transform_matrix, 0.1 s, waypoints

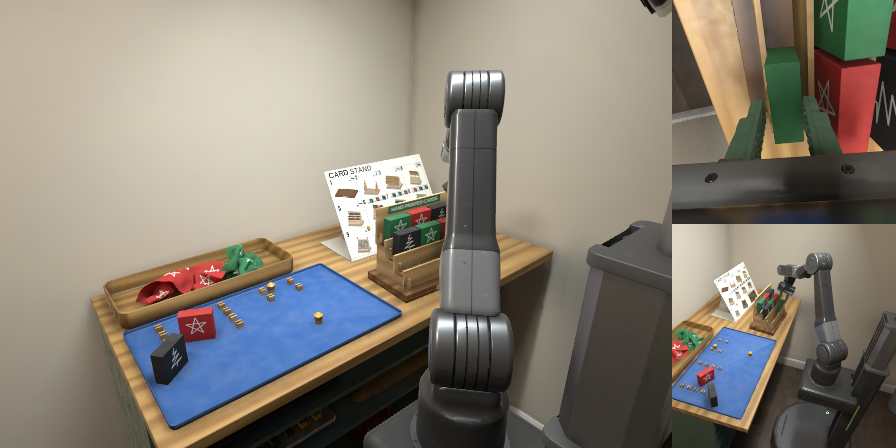R 432 -472 145, 16 0 -99, 98 -7 16, 31. Base. Camera -268 495 618, 75 -56 -36, -60 -80 -2
matrix: 0.069 0.984 0.162 0.432 0.998 -0.070 0.002 -0.472 0.013 0.161 -0.987 0.145; gripper: 0.031
base: 0.000 0.000 0.000

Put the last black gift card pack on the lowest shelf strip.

matrix: 0.069 0.984 0.162 0.430 0.998 -0.070 0.001 -0.472 0.012 0.162 -0.987 0.157
